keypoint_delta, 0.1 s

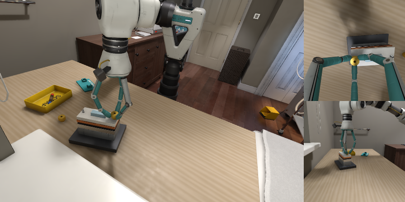R -74 320 382, 0 100 0, -74 0 67, 18, tips 0 -14 199, 14 8 199, -14 8 199. Base. Camera 1214, 8 55 83, 99 -14 0

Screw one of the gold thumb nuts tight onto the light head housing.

R499499500491501510511501490t500505498i494497498m506497498 B500500500
